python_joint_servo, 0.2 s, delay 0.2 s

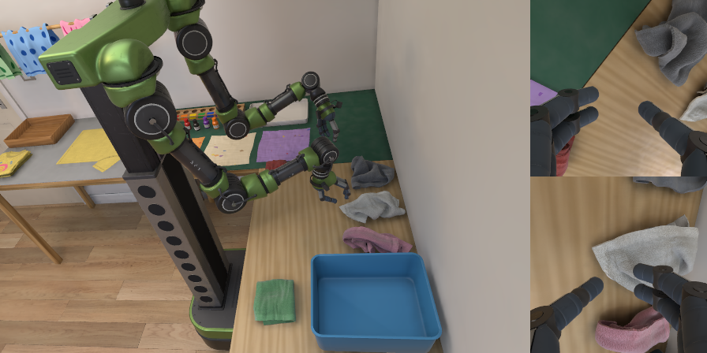R joints -27 12 87 4 -111 18, 535 -4 89, 46 8 -88, 87 15 47, 30, tips 0 -24 145, 12 23 147, -12 23 146. L joints 21 4 107 48 -93 114, 515 275 163, 10 -14 -99, 56 -81 17, 40, tips 0 29 145, 12 -28 146, -12 -28 147. Torso joints 718. Base. Camera 508 -933 1062, -18 73 -66, 98 9 -17
right.servo_j([-0.473, 0.216, 1.517, 0.061, -1.931, 0.319])
right.gripper.move(0.030)
right.move_thumb(0.000, -0.024, 0.145)
right.move_index(0.012, 0.023, 0.147)
right.move_middle(-0.012, 0.023, 0.146)
left.servo_j([0.366, 0.067, 1.859, 0.838, -1.620, 1.992])
left.gripper.move(0.040)
left.move_thumb(0.000, 0.029, 0.145)
left.move_index(0.012, -0.028, 0.146)
left.move_middle(-0.012, -0.028, 0.147)
torso.move(0.718)
base.move(0.000, 0.000, 0.000)

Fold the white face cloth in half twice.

right.servo_j([-0.469, 0.255, 1.452, 0.090, -1.939, 0.365])
left.servo_j([0.365, 0.068, 1.857, 0.837, -1.619, 1.991])
left.gripper.move(0.041)
left.move_index(0.012, -0.029, 0.147)
left.move_middle(-0.012, -0.029, 0.147)
